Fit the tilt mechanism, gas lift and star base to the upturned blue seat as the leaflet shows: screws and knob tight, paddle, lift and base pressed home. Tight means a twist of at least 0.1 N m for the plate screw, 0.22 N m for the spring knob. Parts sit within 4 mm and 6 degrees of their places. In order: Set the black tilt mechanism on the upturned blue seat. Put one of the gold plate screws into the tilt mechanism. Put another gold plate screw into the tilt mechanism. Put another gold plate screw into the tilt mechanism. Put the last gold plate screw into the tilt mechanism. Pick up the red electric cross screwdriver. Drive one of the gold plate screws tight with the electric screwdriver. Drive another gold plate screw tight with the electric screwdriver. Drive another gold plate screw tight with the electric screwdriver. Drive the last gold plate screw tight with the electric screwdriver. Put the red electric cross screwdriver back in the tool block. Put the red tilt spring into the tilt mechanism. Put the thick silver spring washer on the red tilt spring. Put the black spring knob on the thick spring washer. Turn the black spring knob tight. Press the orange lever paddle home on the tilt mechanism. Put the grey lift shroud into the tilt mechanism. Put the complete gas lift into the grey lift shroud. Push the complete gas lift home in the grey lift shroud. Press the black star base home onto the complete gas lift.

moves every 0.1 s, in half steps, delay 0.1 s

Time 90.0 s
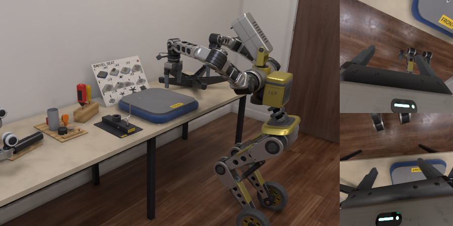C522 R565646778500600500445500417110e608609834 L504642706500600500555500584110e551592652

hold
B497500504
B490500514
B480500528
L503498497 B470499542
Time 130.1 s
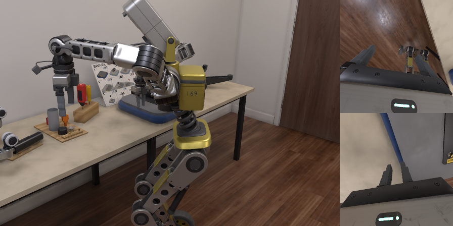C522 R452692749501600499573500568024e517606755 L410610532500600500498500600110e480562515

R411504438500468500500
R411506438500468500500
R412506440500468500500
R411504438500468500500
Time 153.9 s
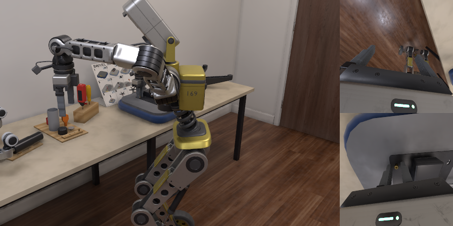C522 R451697808500600500555500584025e491608760 L410610532500600500498500600110e480562515

R500500500
R500490500
R500478497
R493468483
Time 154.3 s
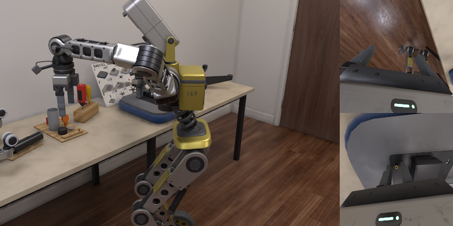C522 R451695808501600500555500584025e493608760 L410610532500600500498500600110e480562515

R485466466500498500500
R475476441500496500500e537498497 Le498500499
R464492416500494500500
R459502404500492500500
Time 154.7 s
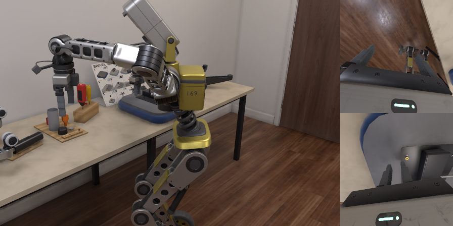C522 R445690795500600500552500585025e501607759 L410610532500600500498500600110e480562515

R459502401498492499500
R458502402497492500500
R456502401499492502500
R456504401500492500500
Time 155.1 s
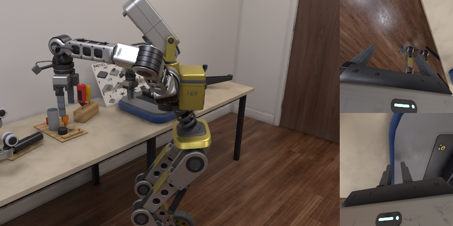C522 R436690774500600500547500588025e500606759 L410610532500600500498500600110e480562515

R455502403500492500500
R451504407498492499500
R448504410497492500500
R444504412499492502500
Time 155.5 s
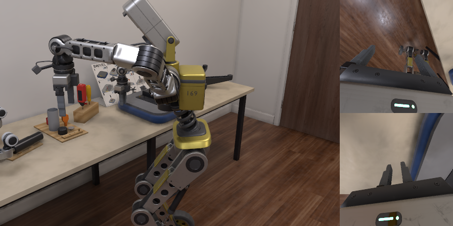C522 R426691753501600500541500591025e491607760 L410610532500600500498500600110e480562515

R439504415500492500500
R435506420500492500500
R432508423500492500500e415508488
R428506424500494500500
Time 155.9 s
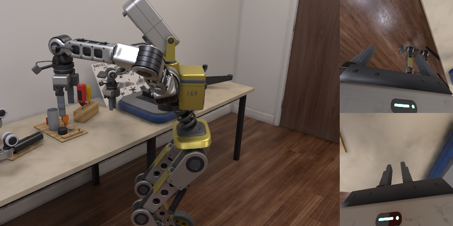C522 R412693734501600500536500593025e474610757 L410610532500600500498500600110e480562515

R423504427499494502500
R421508429500492500500
R421508429500492500500
R420508428499492502500
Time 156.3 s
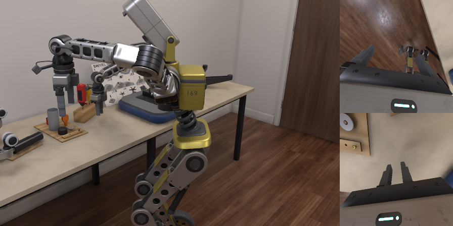C522 R395694718501600500530500595025e454613749 L410610532500600500498500600110e480562515

R420508431499492502500
R424508434502492501500e422508437
R432506438502492501500
R447504454
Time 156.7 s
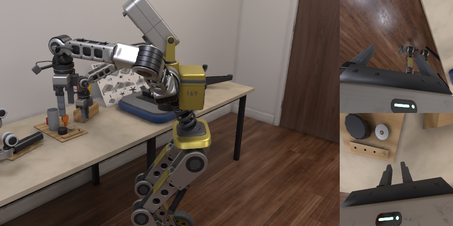C522 R379696703501600500525500597025e437615736 L410610532500600500498500600110e480563515

R467502471499498502500
R485502487
hold
hold
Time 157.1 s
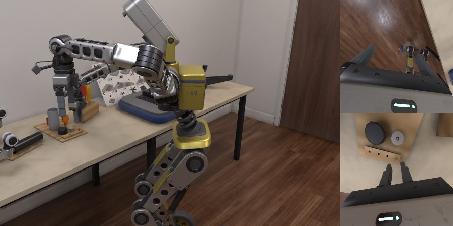C522 R374696699500600500524500597025e434616731 L410610532500600500498500600110e480562515

hold
R500514500
R498532499
R498544499
R498546499
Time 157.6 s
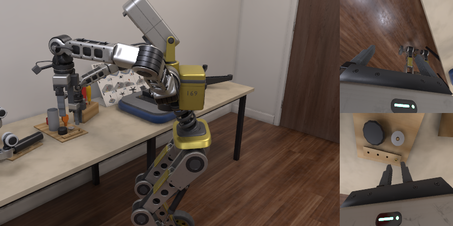C522 R374701699500600500524500597025e433619730 L410610532500600500498500600110e480562515

R500538500
R500526500
R500516500
R500510500
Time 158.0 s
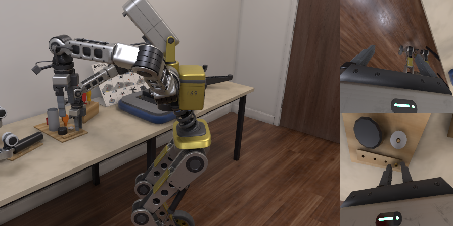C522 R374708699500600500524500597025e433623728 L410610532500600500498500600110e480562515

hold
hold
R500500500500500500476
hold
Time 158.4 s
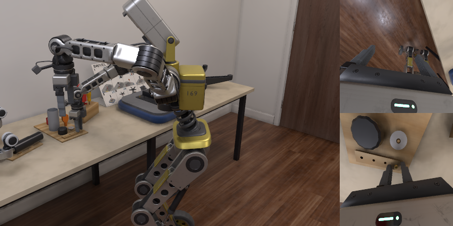C522 R374709699500600500524500597025e433623727 L410610532500600500498500600110e480562515

hold
hold
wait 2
R500486500
R504472501
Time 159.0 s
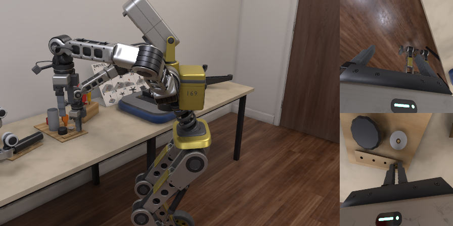C522 R374709699500600500524500597009e433622728 L410610532500600500498500600110e480562515

R524466513500506500500
R549472526500512500500
R572480539500518500500
R588486545500524497500
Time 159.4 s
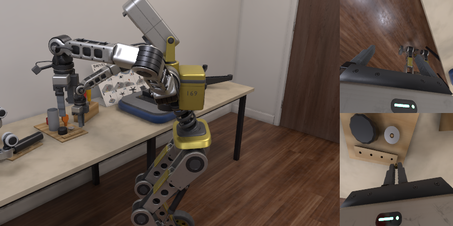C522 R381702703499600500530500595009e441618738 L410610532500600500498500600110e480562515

R594490547500526497500
R594492547500524500500
R594492547500524500500
R593490549498524499500
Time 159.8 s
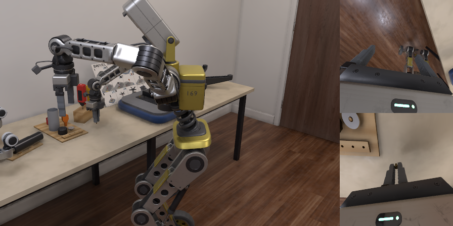C522 R402700713499600500547500588009e459614752 L410610532500600500498500600110e480563515

R593490549498524499500
R594492547501524498500
R591492545501524498500
R582492542498522499500
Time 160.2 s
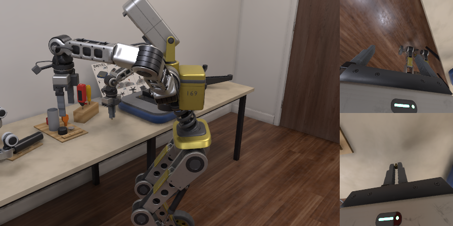C522 R422698724500600500563500578009e480610759 L410610532500600500498500600110e480563515

R560494531498516499500
R537496519501510498500
R516498509
R505500504
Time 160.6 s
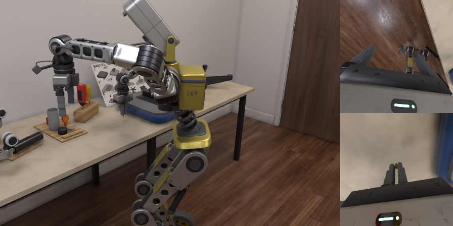C522 R434696730500600500571500571009e490607760 L410610532500600500498500600110e480562515

hold
hold
B500500501
B502500509
B506500523
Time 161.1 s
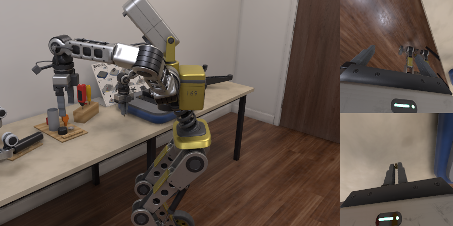C522 R434697730500600500571500571009e489607759 L410610532500600500497500600110e481562515

R498500499 B511500538
L500502497 B514501552
R498500499 B516501562
L503500497 B518501567
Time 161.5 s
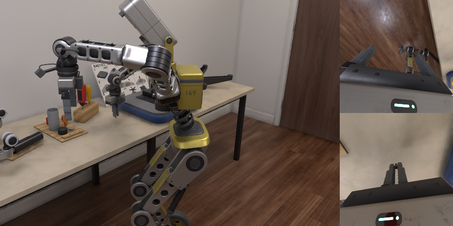C522 R416697720500600500561500579009e464608755 L419610520500600500485500599110e493563512

R498500499 B519501568
B518501566
L500500500 B515501559
R502500501499500502500 B512501548
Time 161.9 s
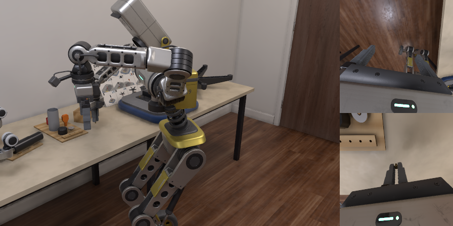C522 R391697698501600500543499590009e432608743 L435611504500600500465500594110e509563511

B509501534
L499500502 B505500518
R502500501 B498500509
R502500504 L497498503 B489500517
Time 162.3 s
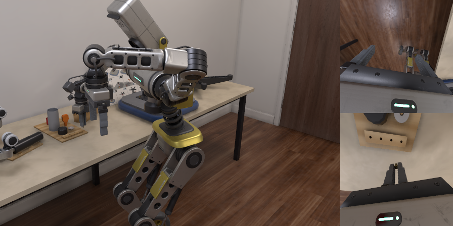C522 R383697688500600500535500594009e422607738 L444611498500600500456500590110e515563511

R502498501 L502498501 B478499534
B468498550
B462498560
R500500500 L504498501 B461498563
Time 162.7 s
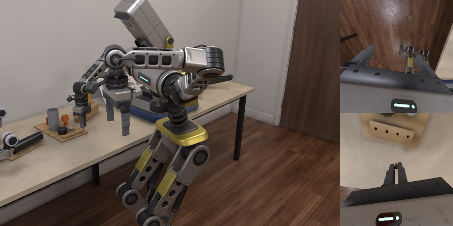C522 R386697680500600500524500597009e419607734 L468610499500600500446500584110e541563522

R498500499 B464498558
B470499548
L497500500 B480499532
R500500500 L496502499 B491499514
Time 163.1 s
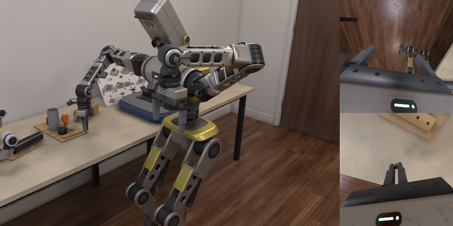C522 R391696670500600500508500600009e415608729 L503610504500600500433500574110e568563538

R499502502 L493502499 B497500495
B495500477
B489501462
R502500504 L500498503 B484501449
